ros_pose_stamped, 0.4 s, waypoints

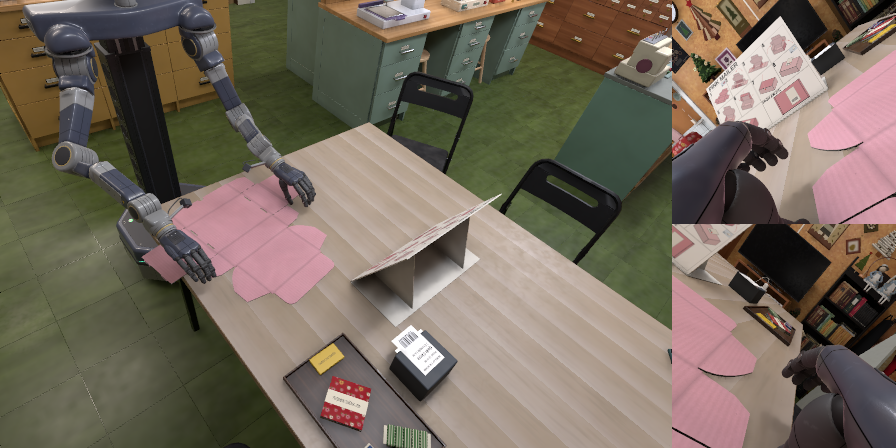R 783 -207 39, 49 9 -87, 85 15 50, 83, tips 15 -1 125, 21 97 125, 4 97 125, -12 98 122, -28 98 106. L 706 198 34, 50 8 -87, -85 -15 -50, 66, tips 15 -8 124, 21 -89 126, 4 -89 125, -12 -90 122, -27 -91 108. Base. Camera 1492 -465 992, -47 52 -71, 66 74 11
right_pose: {position: {x: 0.7826, y: -0.2069, z: 0.0388}, orientation: {x: 0.620, y: 0.741, z: 0.198, w: 0.167}}
right_gripper: {position: 0.0831}
right_thumb: {thumb_x: 0.0152, thumb_y: -0.0011, thumb_z: 0.1247}
right_index: {index_x: 0.0210, index_y: 0.0970, index_z: 0.1253}
right_middle: {middle_x: 0.0040, middle_y: 0.0970, middle_z: 0.1253}
right_ring: {ring_x: -0.0124, ring_y: 0.0977, ring_z: 0.1217}
right_little: {little_x: -0.0282, little_y: 0.0981, little_z: 0.1055}
left_pose: {position: {x: 0.7061, y: 0.1982, z: 0.0343}, orientation: {x: -0.740, y: 0.621, z: -0.170, w: 0.196}}
left_gripper: {position: 0.0664}
left_thumb: {thumb_x: 0.0150, thumb_y: -0.0077, thumb_z: 0.1244}
left_index: {index_x: 0.0210, index_y: -0.0889, index_z: 0.1258}
left_middle: {middle_x: 0.0041, middle_y: -0.0893, middle_z: 0.1253}
left_ring: {ring_x: -0.0124, ring_y: -0.0899, ring_z: 0.1216}
left_little: {little_x: -0.0272, little_y: -0.0912, little_z: 0.1081}
base: {forward: 0.0000, left: 0.0000, turn_left: 0.000}

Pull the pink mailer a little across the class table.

right_pose: {position: {x: 0.7440, y: -0.2137, z: 0.0360}, orientation: {x: 0.651, y: 0.713, z: 0.191, w: 0.175}}
right_gripper: {position: 0.0870}
right_thumb: {thumb_x: 0.0142, thumb_y: -0.0050, thumb_z: 0.1247}
right_index: {index_x: 0.0210, index_y: 0.0966, index_z: 0.1249}
right_middle: {middle_x: 0.0040, middle_y: 0.0971, middle_z: 0.1253}
right_ring: {ring_x: -0.0125, ring_y: 0.0976, ring_z: 0.1217}
left_pose: {position: {x: 0.7013, y: 0.1964, z: 0.0306}, orientation: {x: -0.715, y: 0.650, z: -0.174, w: 0.190}}
left_gripper: {position: 0.0732}
left_thumb: {thumb_x: 0.0152, thumb_y: -0.0004, thumb_z: 0.1244}
left_index: {index_x: 0.0210, index_y: -0.0891, index_z: 0.1258}
left_middle: {middle_x: 0.0041, middle_y: -0.0891, middle_z: 0.1248}
left_ring: {ring_x: -0.0125, ring_y: -0.0895, ring_z: 0.1216}
base: {forward: -0.0001, left: 0.0002, turn_left: 0.000}
